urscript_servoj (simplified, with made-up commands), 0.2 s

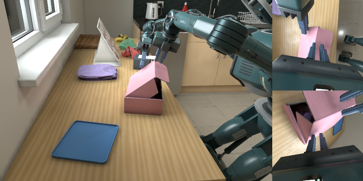R joints 113 36 -116 82 -39 52 25, 559 -89 151, 12 64 -76, -8 77 64, 14. L joints 116 19 -98 93 106 -67 -19, 481 -35 200, 25 -33 -91, -97 0 -26, 14. Torso joints 258. Base. Camera 521 907 488, 6 -90 -43, -100 -8 4
right: servoj([1.9691, 0.6338, -2.0212, 1.4290, -0.6753, 0.9136, 0.4352])
right: rq_move(222)
left: servoj([2.0195, 0.3397, -1.7036, 1.6259, 1.8483, -1.1703, -0.3292])
left: rq_move(222)
set_torso([0.258])
set_base([0.000, 0.000, 0.0000])

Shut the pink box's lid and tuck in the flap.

right: servoj([1.9667, 0.6339, -2.0219, 1.4293, -0.6762, 0.9117, 0.4337])
left: servoj([2.0227, 0.3322, -1.7184, 1.6197, 1.8566, -1.1557, -0.3421])
set_torso([0.259])
set_base([0.000, 0.000, -0.0001])
